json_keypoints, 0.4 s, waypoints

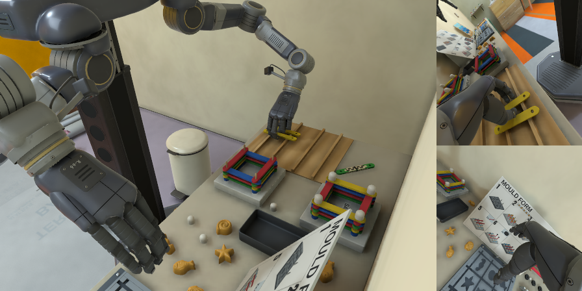R 371 -472 1053, 0 0 -100, 100 0 0, 96, tips 15 -12 123, 21 106 124, 4 106 125, -13 107 122, -28 104 102. L 395 199 808, 0 1 -100, 19 98 0, 19, tips 15 -30 124, 24 -64 125, 6 -63 125, -10 -41 66, -21 -39 59. Base. Camera 629 -660 1397, -38 72 -58, 90 43 -7
{"right": {"points": [371.3, -472.3, 1173.2, 313.1, -472.3, 1053.3, 429.1, -472.3, 1053.1], "thumb": [14.9, -12.0, 123.1], "index": [21.1, 105.6, 124.2], "middle": [3.9, 106.3, 125.3], "ring": [-12.5, 106.7, 121.6], "little": [-28.1, 104.4, 102.2]}, "left": {"points": [395.8, 198.5, 927.9, 399.1, 218.1, 808.0, 391.9, 180.2, 807.8], "thumb": [14.7, -29.8, 124.4], "index": [23.7, -63.8, 125.0], "middle": [6.0, -63.1, 125.5], "ring": [-9.5, -40.6, 65.8], "little": [-21.3, -39.4, 59.3]}, "base": [0.0, 0.0, 0.000]}

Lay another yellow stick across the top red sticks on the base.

{"right": {"points": [371.1, -472.1, 1173.1, 313.0, -472.2, 1053.2, 429.0, -472.2, 1053.1]}, "left": {"points": [395.3, 197.9, 926.3, 397.7, 213.2, 806.4, 392.1, 183.7, 806.2], "thumb": [14.7, -34.9, 124.4], "index": [23.7, -59.8, 125.0], "middle": [6.0, -58.2, 125.5], "ring": [-9.6, -40.7, 65.3], "little": [-21.2, -39.4, 59.3]}}
